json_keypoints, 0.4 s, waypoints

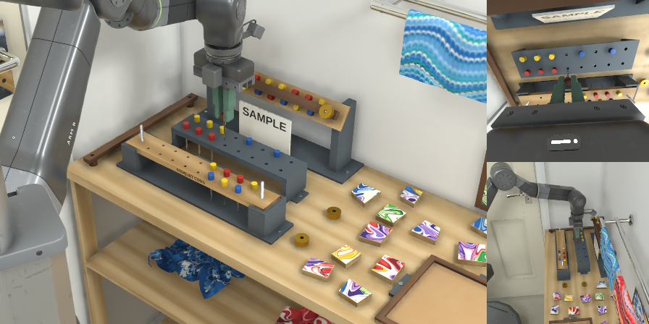R 459 -523 133, 0 0 -100, -90 -43 0, 11. Camera -747 37 944, 73 -37 -57, -44 -90 1
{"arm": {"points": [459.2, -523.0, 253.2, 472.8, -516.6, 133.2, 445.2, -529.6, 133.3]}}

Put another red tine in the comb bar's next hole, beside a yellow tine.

{"arm": {"points": [434.6, -491.8, 270.6, 443.2, -487.4, 150.6, 425.1, -495.9, 150.6]}}
